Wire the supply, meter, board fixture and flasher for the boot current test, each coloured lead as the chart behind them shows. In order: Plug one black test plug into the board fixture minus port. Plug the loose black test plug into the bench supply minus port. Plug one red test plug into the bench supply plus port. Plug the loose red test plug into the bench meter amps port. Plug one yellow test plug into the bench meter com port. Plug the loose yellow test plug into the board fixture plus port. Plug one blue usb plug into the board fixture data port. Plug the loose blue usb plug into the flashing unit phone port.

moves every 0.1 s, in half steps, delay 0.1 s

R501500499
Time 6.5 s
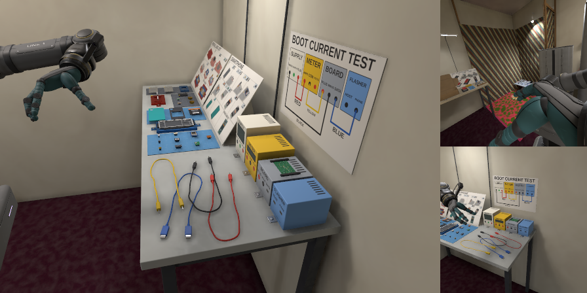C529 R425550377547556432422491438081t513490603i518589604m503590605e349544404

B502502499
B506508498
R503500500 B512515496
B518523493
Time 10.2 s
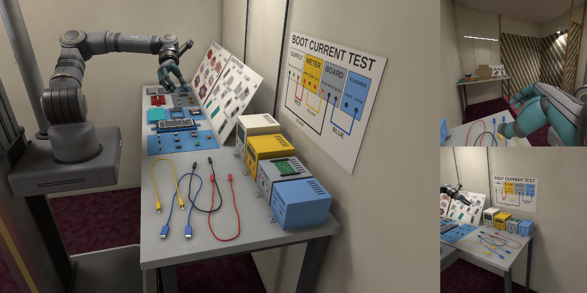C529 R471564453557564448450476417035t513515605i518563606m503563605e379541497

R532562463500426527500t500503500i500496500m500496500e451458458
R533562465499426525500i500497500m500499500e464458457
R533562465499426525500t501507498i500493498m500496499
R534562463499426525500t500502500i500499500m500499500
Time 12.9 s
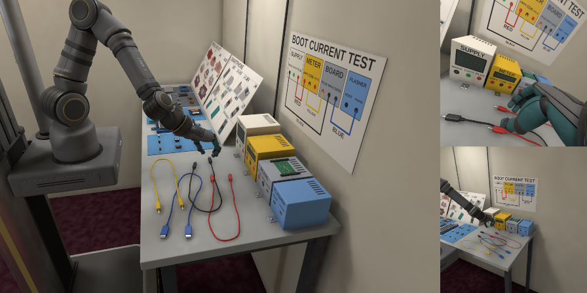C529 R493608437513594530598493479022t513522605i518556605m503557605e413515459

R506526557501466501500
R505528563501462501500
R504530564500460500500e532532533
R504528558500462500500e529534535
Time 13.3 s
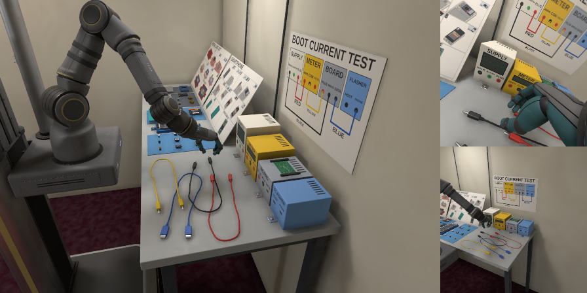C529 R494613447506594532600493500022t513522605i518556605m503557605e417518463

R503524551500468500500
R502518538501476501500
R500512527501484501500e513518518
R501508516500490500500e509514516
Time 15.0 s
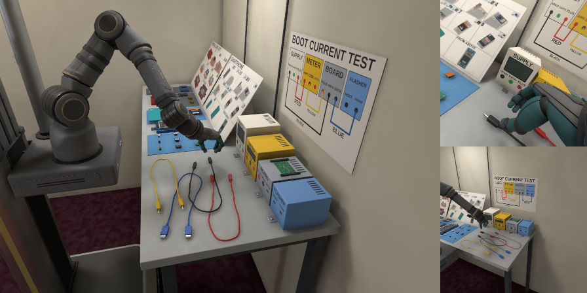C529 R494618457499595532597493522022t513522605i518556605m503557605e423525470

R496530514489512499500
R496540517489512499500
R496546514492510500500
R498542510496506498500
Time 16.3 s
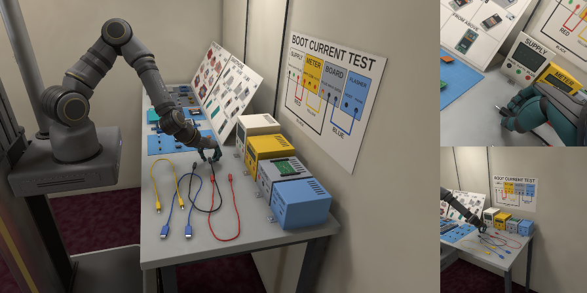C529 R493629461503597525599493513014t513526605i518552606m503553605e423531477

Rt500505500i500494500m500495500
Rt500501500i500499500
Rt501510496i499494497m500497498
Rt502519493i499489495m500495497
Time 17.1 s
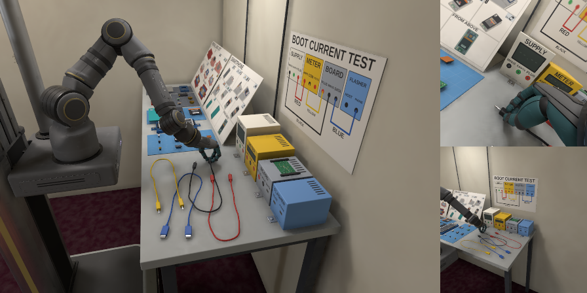C529 R493629461504597525599493514005t513532604i517546604m503551606e423531477

hold
hold
Rt503520491
Ri499493497
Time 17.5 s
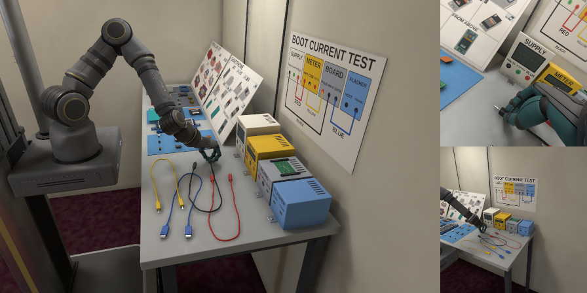C529 R493629460504597525599493513004t513532604i518546604m503551606e423531477

hold
Rt501520491
Ri499492497
hold
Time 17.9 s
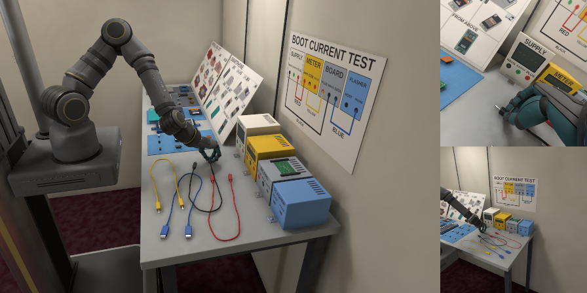C529 R493629460504597525599493513004t514533604i518547605m503551606e423531477

hold
hold
hold
R500486500501504501500
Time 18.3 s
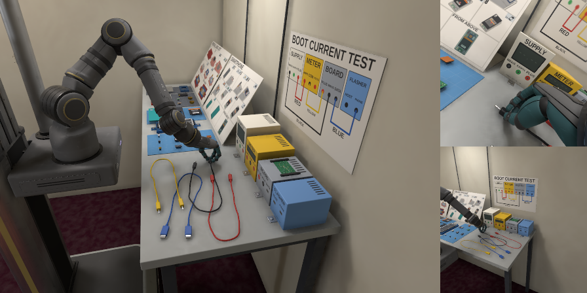C529 R493629461503597525599493514004t514533604i518547605m503551606e423531477

R500468497503506500500
R500440497508512500500
R503422492511518501500
R511424471511536501500
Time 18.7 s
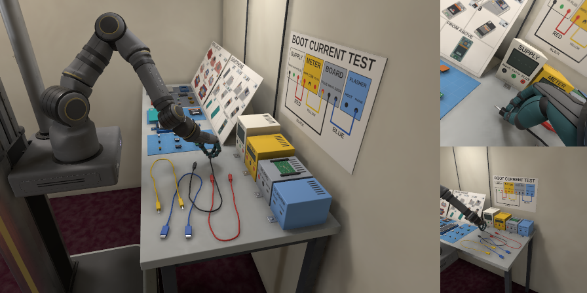C529 R493620460505596529600493507004t514533603i518548605m503551606e418524473

R523438442508554500500
R532464417506568500500
R539484403503574500500
R542498394500578500500
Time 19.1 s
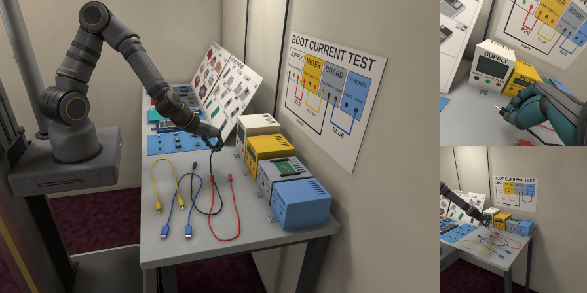C529 R497612450514594530597494475004t514533603i518548605m503551606e413520469

R544504393497578500500
R544506393497580500500
R545506392497580500500
R551508395499578499500
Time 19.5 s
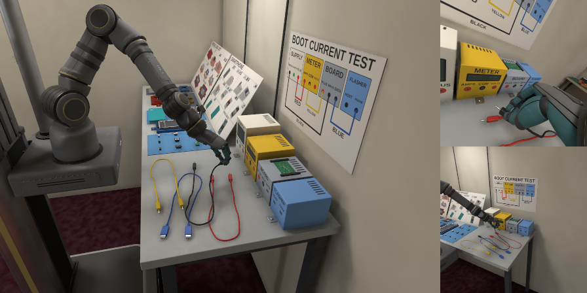C529 R505613431526595520574494433004t514533603i518548605m503551606e418521468

R556512404499576499500e562520441
R560526429500564500500e570552485
R560542459501548501500e573574521
R552544483500530500500e559572530
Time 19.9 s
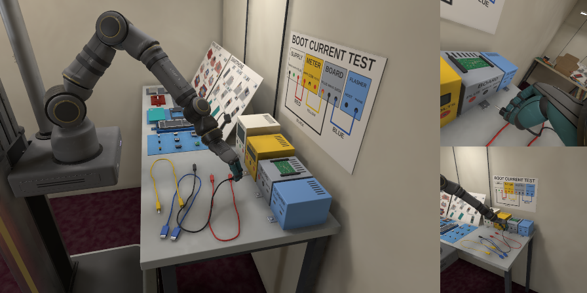C529 R516616415532594507539493408004t514533603i518548605m503551606e429524458

R539534492500520500500e543558526
R521520497e523536517
Re510516508
hold
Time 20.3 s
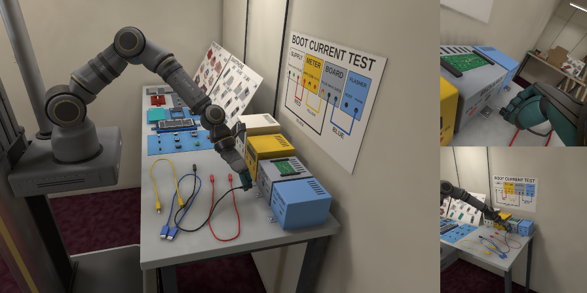C529 R522621414532595503528494404004t514533603i518548605m503551606e438535462

R501500499499500499500
hold
hold
R503496500500504500500
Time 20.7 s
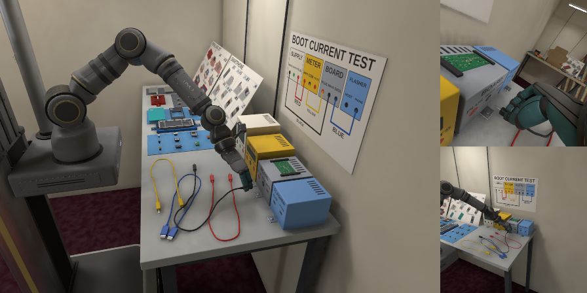C529 R522622414533594503528493404004t514533603i518548605m503551606e438536463

R507494502501508499500
R510492505500512497500
R510492505500514497500e504514513
R514494506e506516513
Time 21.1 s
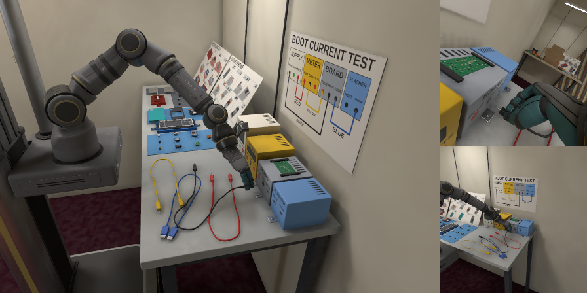C529 R523621414534594501523493403004t514533603i518548605m503551606e438536463

R517498504e508516509
R517498504501502499500e507514505
R513500502e506512503
R513498502e504510504
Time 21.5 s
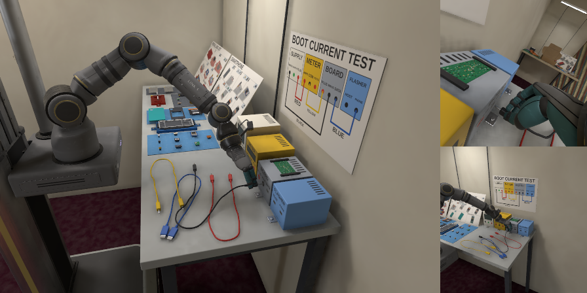C529 R526620415535594500519493402004t514533603i518548605m503551606e439540465

R510500502e504510504
hold
R503500500
Rt502518492
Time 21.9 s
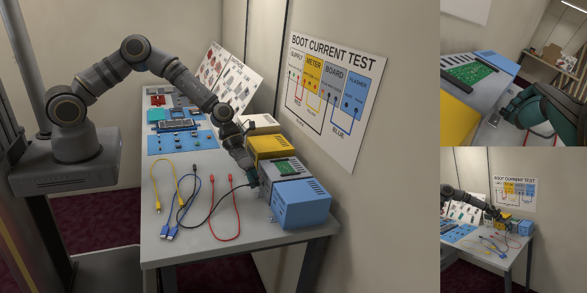C529 R527620415535594501519493402004t514533603i518548605m503552606e440541465

hold
hold
R503500500500502500500t500510497i500493498m501494498
R506500500500504500500t502522489i499485493m501490495
R507500502500506500500t504532481i498478489m501486493e505514509
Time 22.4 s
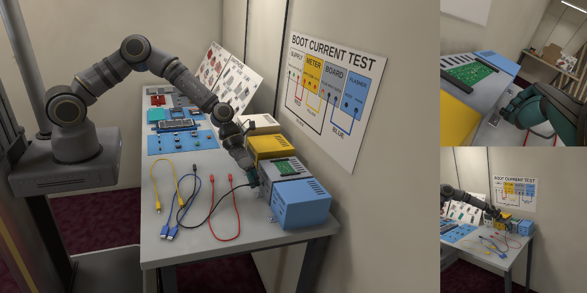C529 R527620415535594500519493402004t514533604i518548605m503552606e440541465

R508500503500506500500e505516512
R510502505500506500500i498478488m501484492e506520513
R511502506500506500500t504530482e507520510
R515502508500506500500e507520507
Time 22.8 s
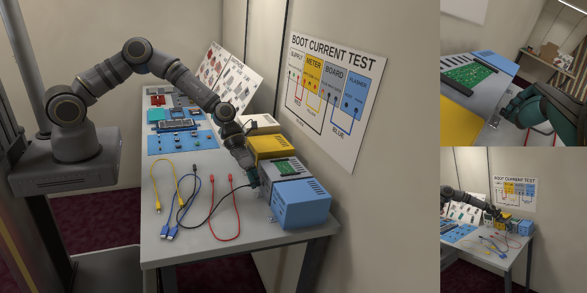C529 R528620415534594499515493401003t513535603i518548605m505553607e441544467

R515500508500506500500e508520506
R519500509501506499500e508522506
R522500510501504499500t506529483m498481491
R524500511501504499500
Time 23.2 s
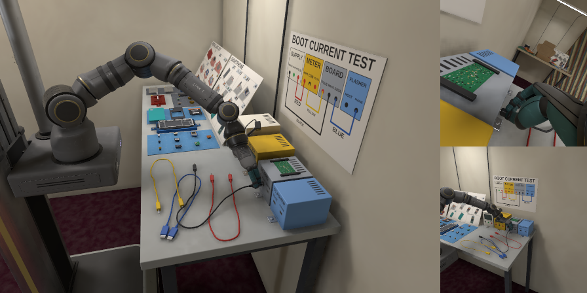C529 R529620415534594497510493401003t511536603i518547605m506554607e442547468

R524500511500504497500
R517506509t507524486i498483491m501485493
R511508506500500500500
R506510503500494500500e498506507
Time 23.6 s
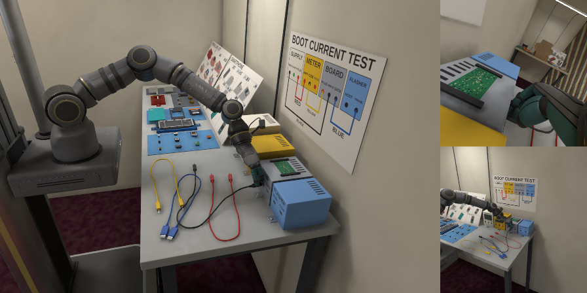C529 R532619416534594496507493400000t509543600i518541602m502553607e443549468

R499510501501490501500e495502510
R493510498501488501500e492498512
R489510497501490501500
R489508497500492500500
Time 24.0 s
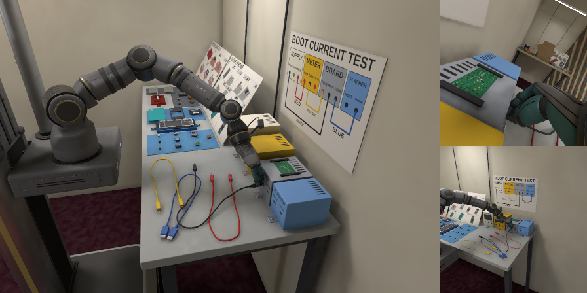C529 R532619416535594497511493401000t509544600i518541603m502553608e442549470

R493504498500496500500t506514490i499491494
R496504501t505513493i499492496
Rt505511494i499493497m501487494
Rt504509495i499494497m501488494
Rt504506496i499495497m501489495
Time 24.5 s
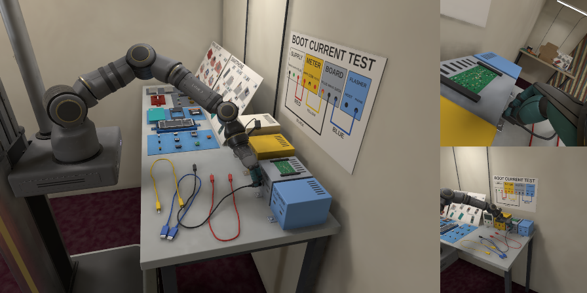C529 R530620416535594498514493401000t511548598i517537601m503550606e441548470

R494502500t503499500i499500500m501493497
R490500501t501485505i499512503m501501499
R489498499t502476506i501519504m501506499e494498508
R490496498t502476505i502519504m501507499e495502510
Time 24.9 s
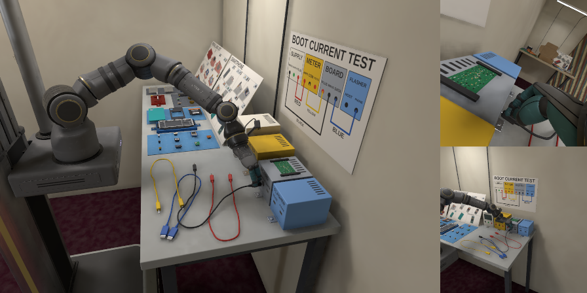C529 R530620416535594498514493401000t510546599i517538601m503550606e441547471

hold
R497500500t501486502
Rt500495501i500502501
hold
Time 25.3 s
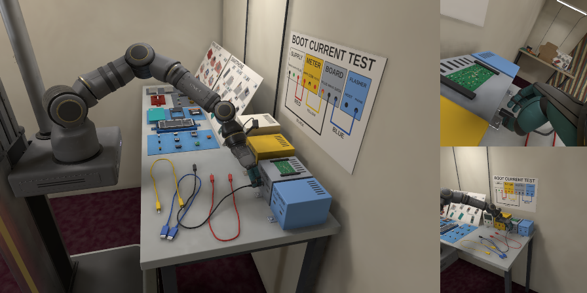C529 R529619416534594498514493401021t512523603i519556605m504557605e440548472

Rt501500501i499500500m500499500
hold
R501502499501498501500
R500506497500494503500
R502508496500490503500
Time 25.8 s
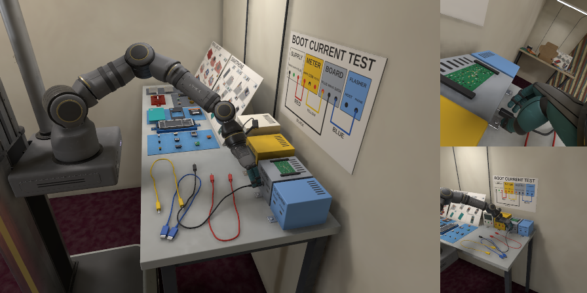C529 R528619416534594499515493401022t513522605i518557606m504556605e440547472

R500510494498488504500
R500508494500490503500
R500508497500492503500
hold
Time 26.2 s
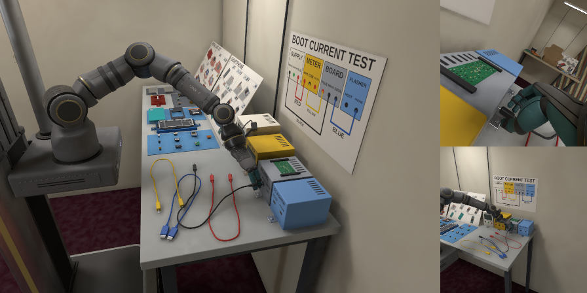C529 R529621415532595501521493403022t513522605i518557606m504556605e441547470

hold
hold
Rt500503500i500497500m500498500
Rt500505500i500494500m500495500
Rt500505500
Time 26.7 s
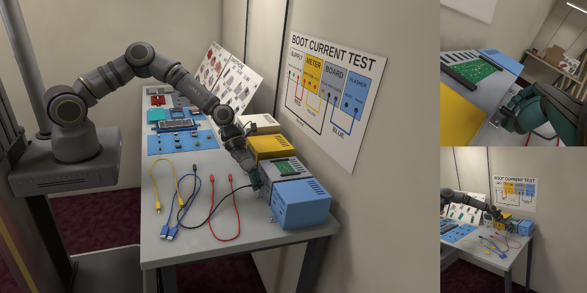C529 R528622415532595501523493403018t513524605i518554606m504554605e441546470

Rt500505500i500494500m500495500
Rt500505500i500499500m500495500
Rt500501500m500495500
Rt500504498i499495498m500499499
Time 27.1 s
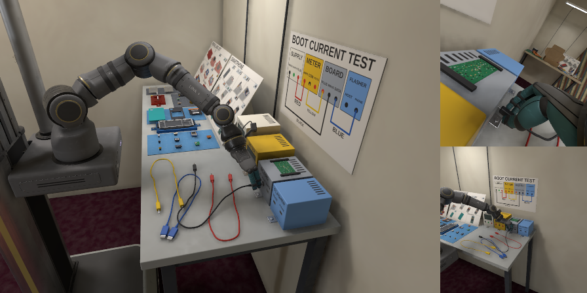C529 R528622415532595501523493403011t513527605i518552606m504550606e441546470

Rt501513496i499488497m500497498
Rt502521492i499484495m500494497
Rt502523490i499483493m500493496
Rm500492497
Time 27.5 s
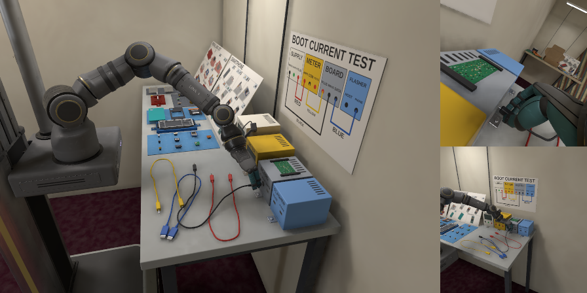C529 R528622415532595501523493403007t513529604i518549606m503549605e441546470

Ri499483493
Rt502522491m501493497
hold
hold
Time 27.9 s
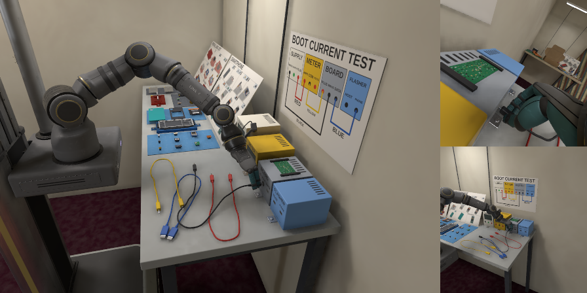C529 R529622415532595501523493403007t513529604i515549606m503548605e441546470

R500498500499502501500t504531484i501478489m500490495
R500498500500504503500t505534481i501476487m500489494
R503498500500504503500t505535481i500475487m501488494
R504498502500506503500
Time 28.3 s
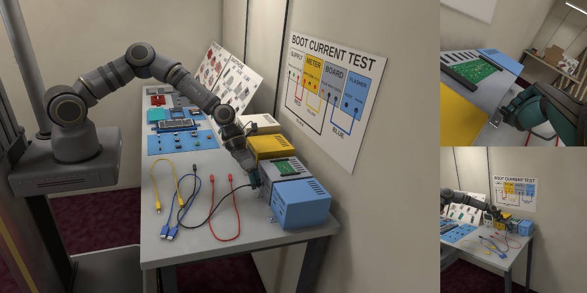C529 R529622415531595500521493403006t513530604i517548605m503548605e441547470

R506498503
R507498505500506503500t505535480
hold
R510500505501506501500
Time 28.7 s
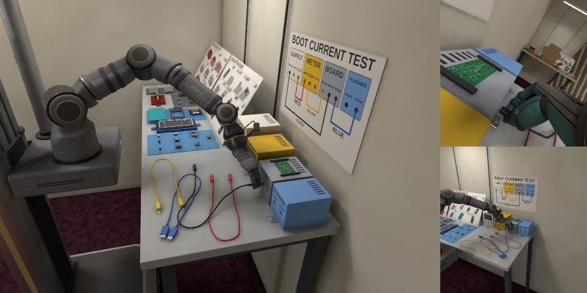C529 R529621415529596499517493402006t512530604i518548605m505548605e442549470

R514500506500506500500
R517500509
R519500509500504500500
R521500511501504499500
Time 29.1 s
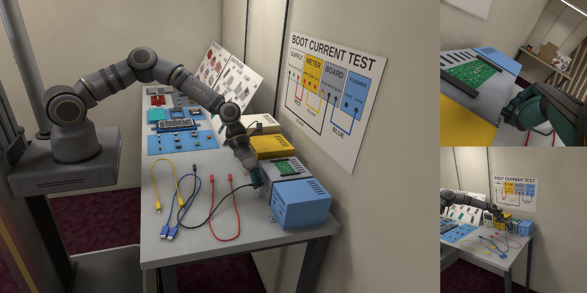C529 R529621415528596497514493401006t510530604i518548605m505549605e443550470

R522500510501506499500
R521500511t511534481m499486493
R517500509
Rt513533481m500485492
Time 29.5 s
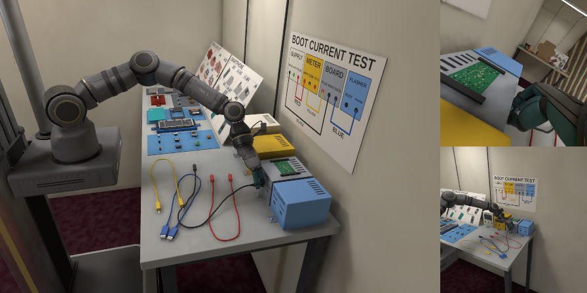C529 R532621416528596497510494401005t507531603i518548605m503550606e444553469

R505500506501496499500
R500500503501492499500
R493498501501488499500t515534481m503486493
R490498501499488499500
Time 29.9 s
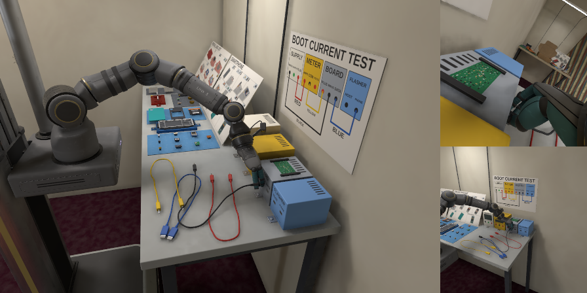C529 R531621416528596498513494401006t508531604i518548605m501549605e444552469

R492498500
R494498500500496500500
hold
hold
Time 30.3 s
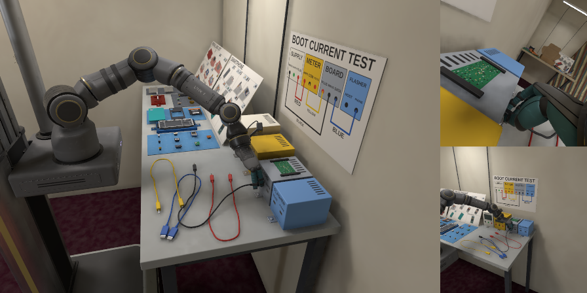C529 R531621416529596499518493402006t511530604i518548606m500548605e443550470

hold
R499498499
hold
hold
hold
R499498499
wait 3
Rt507526488i498482492m503490495
Rt502508498i499495498m501497499
Rt500499500i500501500m500501500
Rt500499500i500501500m499501500
